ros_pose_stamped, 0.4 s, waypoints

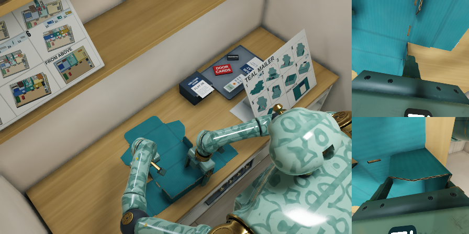R 389 11 17, 2 31 -95, -100 8 1, 100. L 518 165 73, 13 1 -99, 7 100 2, 0. Base. Camera -65 446 1365, 44 -35 -83, -67 -74 -5
right_pose: {position: {x: 0.3890, y: 0.0110, z: 0.0173}, orientation: {x: -0.671, y: 0.724, z: 0.111, w: 0.114}}
right_gripper: {position: 0.1000}
left_pose: {position: {x: 0.5180, y: 0.1652, z: 0.0731}, orientation: {x: 0.034, y: 0.997, z: 0.010, w: 0.063}}
left_gripper: {position: 0.0000}
base: {forward: 0.0000, left: 0.0000, turn_left: 0.000}

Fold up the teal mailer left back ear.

right_pose: {position: {x: 0.3865, y: 0.0098, z: 0.0024}, orientation: {x: -0.670, y: 0.725, z: 0.133, w: 0.088}}
right_gripper: {position: 0.0997}
left_pose: {position: {x: 0.5220, y: 0.1155, z: 0.0306}, orientation: {x: 0.033, y: 0.994, z: 0.006, w: 0.100}}
base: {forward: 0.0000, left: -0.0001, turn_left: -0.001}
